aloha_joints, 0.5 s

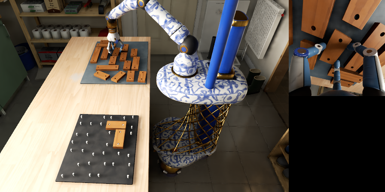R joints 33 50 -1 74 1 56 -28, 532 -317 28, 0 0 -100, 99 -12 0, 61, tips 0 -40 147, 32 19 146, -32 19 146. Torso joints 565. Base. Camera 273 1036 822, 3 -73 -68, -100 -2 -1
[0.577, 0.876, -0.025, 1.299, 0.023, 0.969, -0.490, 0.43, 0.000, -0.040, 0.147, 0.032, 0.019, 0.146, -0.032, 0.019, 0.146, 0.565, 0.000, 0.000, 0.000]

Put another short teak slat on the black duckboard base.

[0.577, 0.863, -0.026, 1.298, 0.023, 0.980, -0.490, 0.29, 0.000, -0.032, 0.146, 0.026, 0.014, 0.145, -0.026, 0.014, 0.145, 0.565, 0.000, 0.000, 0.000]
